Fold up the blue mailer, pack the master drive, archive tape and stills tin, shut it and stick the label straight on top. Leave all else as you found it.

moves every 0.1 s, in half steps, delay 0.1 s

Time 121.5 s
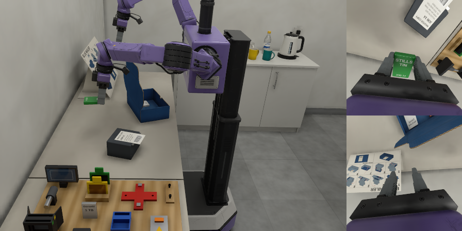C529 R433615649480598504511507401040e503547704 L430648540484599498516500401051e506581493

B500500524
R501500497 L502500496 B500500537
B500500550
B500500560
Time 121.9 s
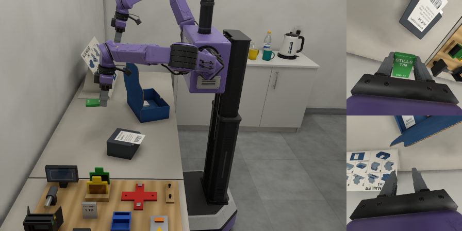C529 R431615640479598502519506402040e495547699 L436648531485599496524500403051e517581489

L502500496 B500500569
R501498497 B500500575
B500500580
B500500583
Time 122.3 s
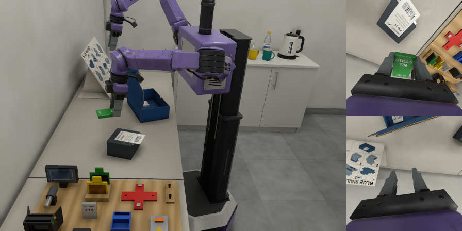C529 R428615619479598499535506406040e483547690 L451648512486599494539500408051e536581485

R502500499 B500500584
B500500583
B500500579
B500500573
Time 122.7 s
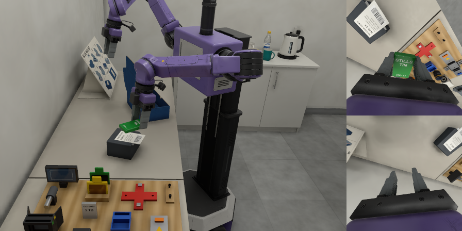C529 R431615589480598494555507417040e468547671 L478648491487599491560500420051e567581484

B500500565
B500500555
B500500544
B500500532
